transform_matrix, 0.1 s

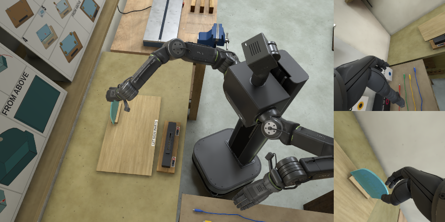R 664 -271 180, -20 -36 -91, 88 -48 -1, 24, tips 12 21 105, 20 58 105, 5 57 105, -8 34 55, -18 33 50. L 363 411 315, 0 0 -100, -100 0 0, 81, tips 13 10 103, 18 -89 104, 3 -90 105, -11 -90 102, -24 -88 86. Camera 714 518 1267, -20 -49 -85, -92 39 -1
right matrix: 0.429 0.880 -0.204 0.664 0.804 -0.475 -0.358 -0.271 -0.412 -0.010 -0.911 0.180; gripper: 0.024; thumb: 0.012 0.021 0.105; index: 0.020 0.058 0.105; middle: 0.005 0.057 0.105; ring: -0.008 0.034 0.055; little: -0.018 0.033 0.050
left matrix: 0.000 -1.000 -0.002 0.363 -1.000 0.000 -0.002 0.411 0.002 0.002 -1.000 0.315; gripper: 0.081; thumb: 0.013 0.010 0.103; index: 0.018 -0.089 0.104; middle: 0.003 -0.090 0.105; ring: -0.011 -0.090 0.102; little: -0.024 -0.088 0.086

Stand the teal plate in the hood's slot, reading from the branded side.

right matrix: 0.407 0.884 -0.231 0.683 0.766 -0.468 -0.441 -0.293 -0.498 0.002 -0.867 0.173; index: 0.020 0.058 0.106; middle: 0.005 0.058 0.105
left matrix: 0.002 -1.000 -0.002 0.363 -1.000 -0.002 -0.002 0.411 0.002 0.002 -1.000 0.314
